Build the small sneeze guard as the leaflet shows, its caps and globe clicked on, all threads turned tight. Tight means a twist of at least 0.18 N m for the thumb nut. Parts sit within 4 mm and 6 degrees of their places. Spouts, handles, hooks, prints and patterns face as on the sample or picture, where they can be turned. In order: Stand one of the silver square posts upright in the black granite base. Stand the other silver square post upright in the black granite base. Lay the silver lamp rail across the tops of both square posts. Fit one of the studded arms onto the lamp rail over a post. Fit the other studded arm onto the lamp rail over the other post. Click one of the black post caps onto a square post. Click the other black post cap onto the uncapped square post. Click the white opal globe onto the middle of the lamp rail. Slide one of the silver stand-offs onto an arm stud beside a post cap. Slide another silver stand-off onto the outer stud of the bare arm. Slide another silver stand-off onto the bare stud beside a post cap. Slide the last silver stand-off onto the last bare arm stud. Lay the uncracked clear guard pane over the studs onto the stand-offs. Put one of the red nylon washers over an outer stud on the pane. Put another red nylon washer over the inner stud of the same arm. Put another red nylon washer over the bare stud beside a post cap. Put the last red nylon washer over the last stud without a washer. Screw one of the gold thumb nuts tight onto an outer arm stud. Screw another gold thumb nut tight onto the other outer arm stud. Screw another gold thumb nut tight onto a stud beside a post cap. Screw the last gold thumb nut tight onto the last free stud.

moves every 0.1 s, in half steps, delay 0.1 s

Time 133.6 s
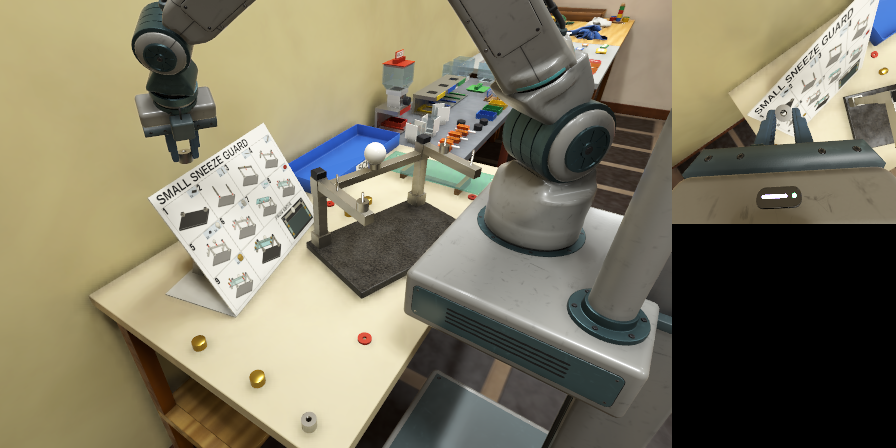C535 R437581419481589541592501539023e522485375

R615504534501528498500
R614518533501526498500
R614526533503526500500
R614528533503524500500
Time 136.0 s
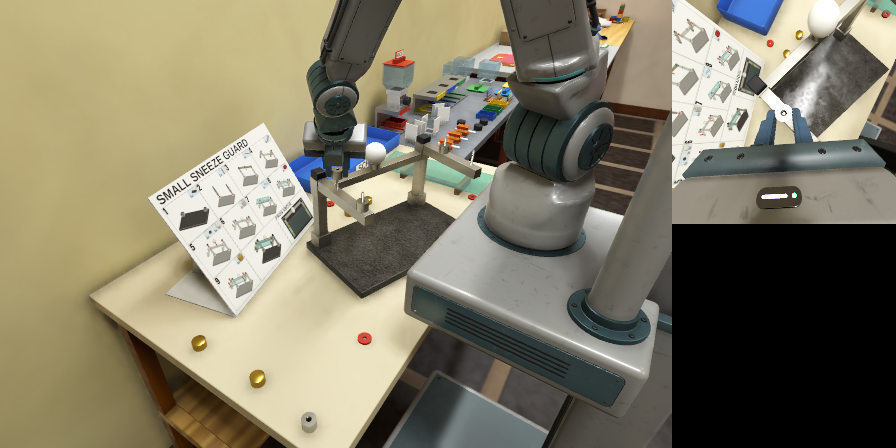C535 R499601435503587549600501492023e535478370

hold
hold
R500516500
R500532500
R499540502
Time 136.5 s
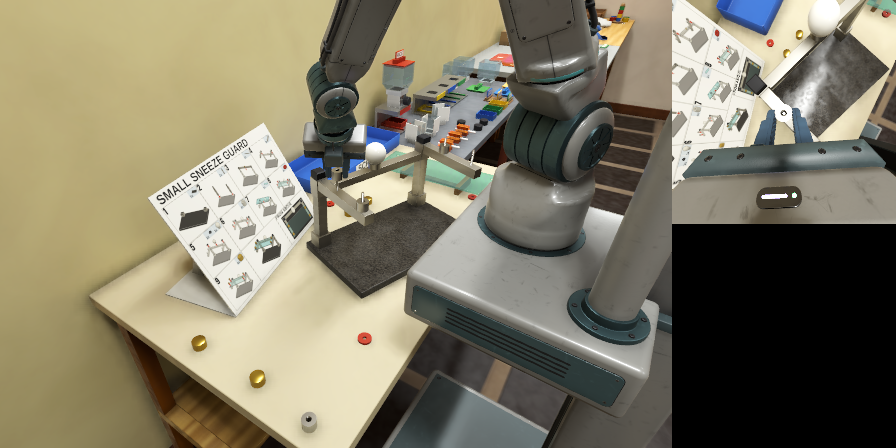C535 R499603435502587549600502492023e531480369

R499536502
R502524501
hold
hold
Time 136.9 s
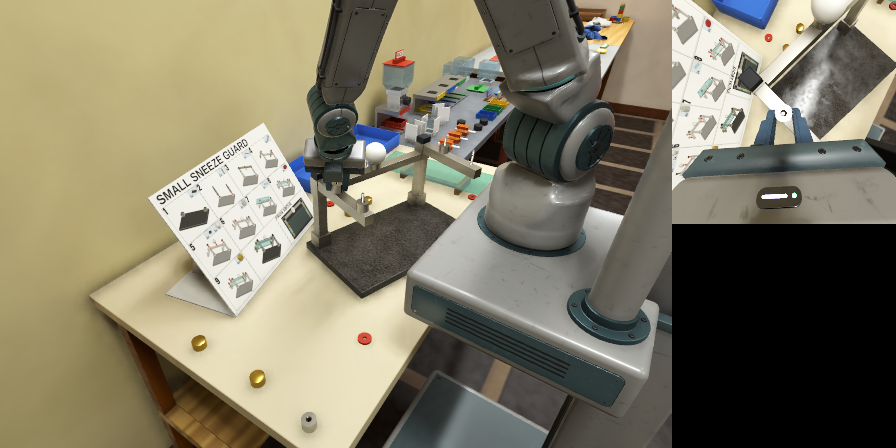C535 R499609435502587550600502492023e526484367

hold
R500504500500500500517
hold
hold
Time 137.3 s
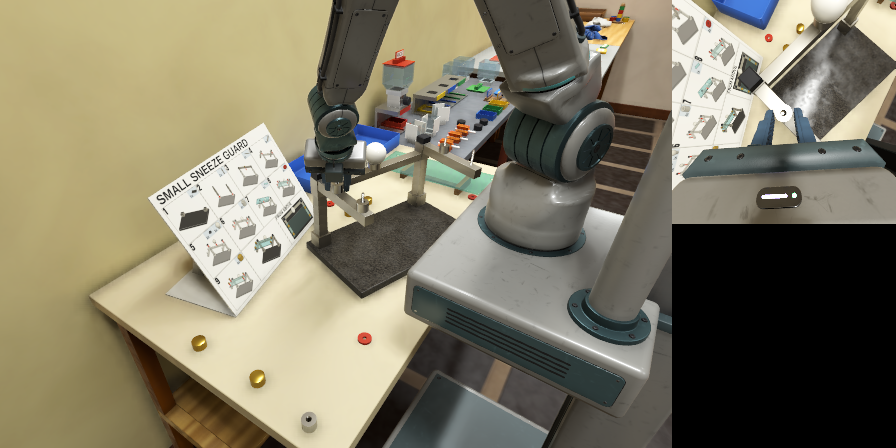C535 R498609435502587550600502492040e526485367

R502498501498500499500
hold
hold
hold
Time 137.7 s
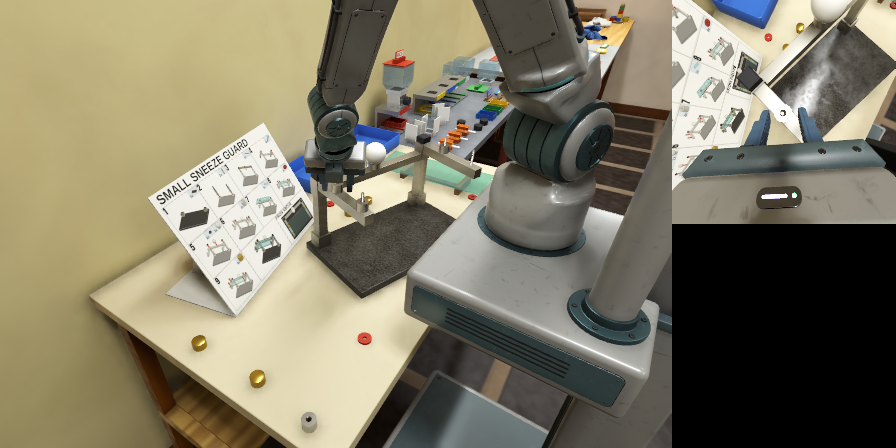C535 R499609436502587549600502492040e526484368

R500472500
R499450494
R496456471496496499500
R490484441491492496500
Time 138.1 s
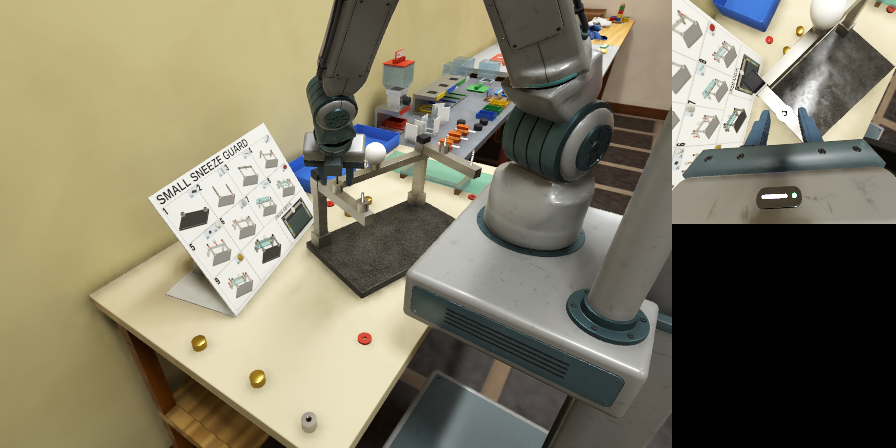C535 R499603435502587549600502492040e534479370

R481518419487488494500
R481540406486486495500
R482552400485486494500
R484554398483484496500
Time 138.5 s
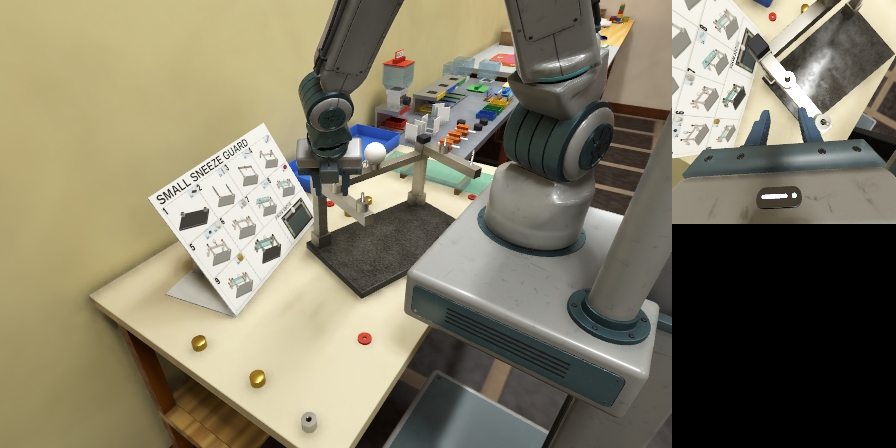C535 R495607418501591541600498501040e534480367

R484554398483484496500
R486552398483486496500
R489552397483486496500
R491552398483484496500
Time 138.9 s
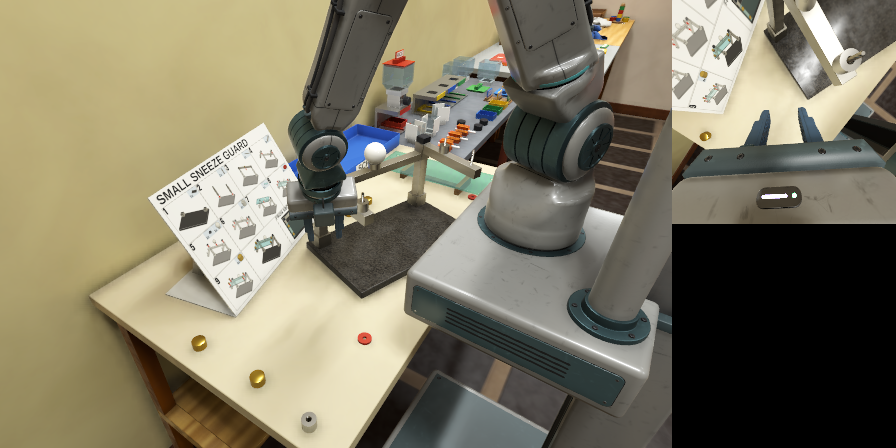C535 R492618397501595531599495512040e528484363

R494552398483484496500
R492550397482484497500
R492552397482484497500
R492552399482484497500
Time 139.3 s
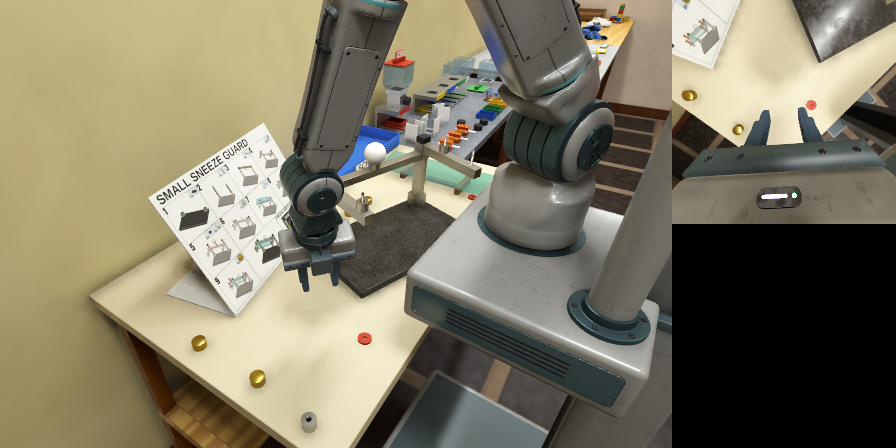C535 R490628378501598522597494522040e523488360

R491552398484484499500
R489550397484484499500
R489552397483484500500
R487550403483486500500
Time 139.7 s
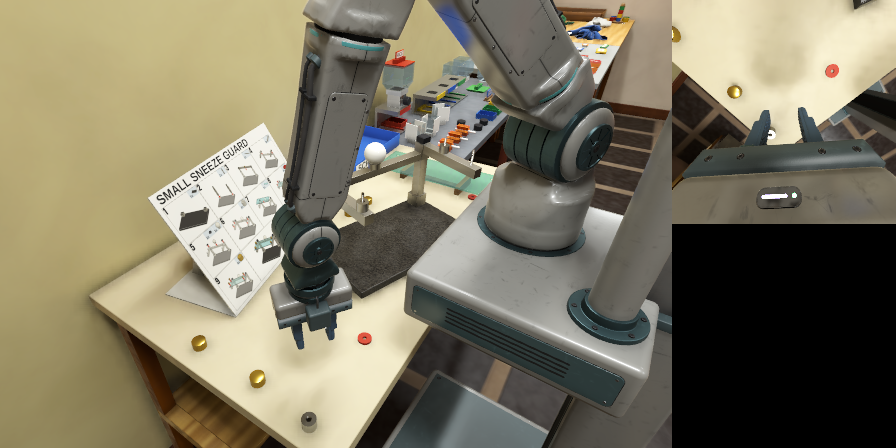C535 R488640354500600510594496535040e515499354

R490542420486488500500
R493530441490490500500
R497516466
R499508484497498500500
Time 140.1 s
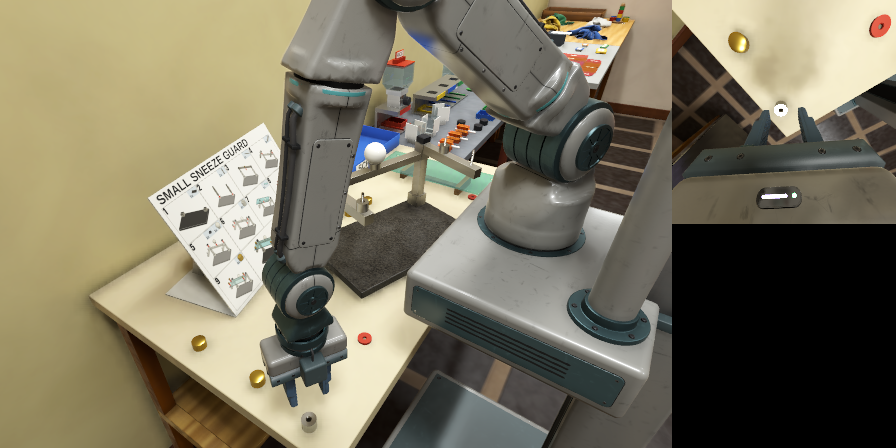C535 R486648339500600501590500543040e510505351

R499502494
hold
hold
hold
